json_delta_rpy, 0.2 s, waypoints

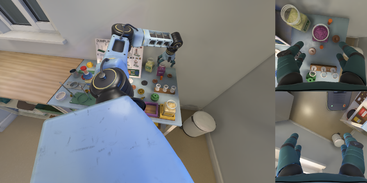R 343 -335 413, 0 0 -100, 0 100 0, 112, tips 19 -66 131, 19 66 131, -19 66 131, -19 -66 131. L 498 561 173, 14 31 -94, 91 -41 0, 89, tips 19 53 131, 19 -52 131, -19 -52 131, -19 52 131. Base. Head 69 54. Camera 79 69 632, 21 55 -81, 93 -36 0

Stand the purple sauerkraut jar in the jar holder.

{"right": {"position": {"x": 0.0, "y": -0.1, "z": 0.0}, "thumb": {"thumb_x": 0.0, "thumb_y": 0.1, "thumb_z": 0.0}, "index": {"index_x": 0.0, "index_y": -0.1, "index_z": 0.0}, "middle": {"middle_x": 0.0, "middle_y": -0.1, "middle_z": 0.0}, "ring": {"ring_x": 0.0, "ring_y": 0.1, "ring_z": 0.0}}, "left": {"position": {"x": 6.7, "y": 17.5, "z": -10.0}, "rotation": {"roll": 0.0, "pitch": 0.1, "yaw": -2.8}, "thumb": {"thumb_x": 0.0, "thumb_y": -0.4, "thumb_z": 0.8}, "index": {"index_x": 0.0, "index_y": 0.3, "index_z": -0.1}, "middle": {"middle_x": 0.0, "middle_y": -0.3, "middle_z": 0.0}, "ring": {"ring_x": 0.0, "ring_y": 0.2, "ring_z": -0.1}}, "base": {"forward": 0.0, "left": 0.1, "turn_left": 0.0}}
